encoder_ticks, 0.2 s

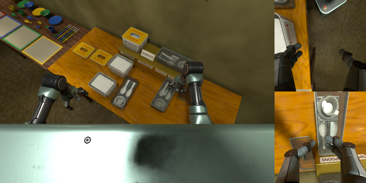R joints 6 5 96 9 -101 -57, 448 -250 129, 0 6 -100, 53 85 5, 26, tips 0 -22 146, 12 21 147, -12 21 147. L joints -11 31 110 30 -97 -22, 365 363 146, 0 0 -100, -84 54 0, 102, tips 0 60 145, 12 -59 147, -12 -58 147. Torso joints 945. Base. Head 0 65. Camera 113 3 834, 42 0 -91, 0 -100 0
2112,2108,3139,2153,896,1403,26,0,-22,146,12,21,147,-12,21,147,1928,2401,3305,2395,945,1796,102,0,60,145,12,-59,147,-12,-58,147,945,0,0,2048,2048,2791

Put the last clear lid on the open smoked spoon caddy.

2115,2220,3098,2263,938,1388,26,0,-22,146,12,21,147,-12,21,147,1929,2401,3304,2395,945,1796,102,0,60,145,12,-59,147,-12,-58,147,945,0,0,2048,2048,2791
